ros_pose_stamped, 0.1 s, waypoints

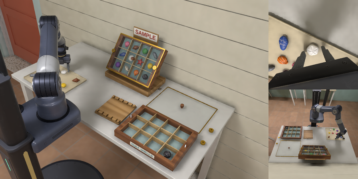R 463 425 828, 0 1 -100, 68 -74 -1, 57. Base. Camera -460 -880 1840, 64 47 -61, 61 -79 3
pose: {position: {x: 0.4630, y: 0.4247, z: 0.8278}, orientation: {x: -0.932, y: -0.364, z: -0.001, w: 0.005}}
gripper: {position: 0.0567}
base: {forward: 0.0000, left: 0.0000, turn_left: 0.000}

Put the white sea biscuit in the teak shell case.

pose: {position: {x: 0.4646, y: 0.4260, z: 0.8198}, orientation: {x: -0.932, y: -0.363, z: -0.003, w: 0.006}}
base: {forward: 0.0001, left: 0.0000, turn_left: 0.000}
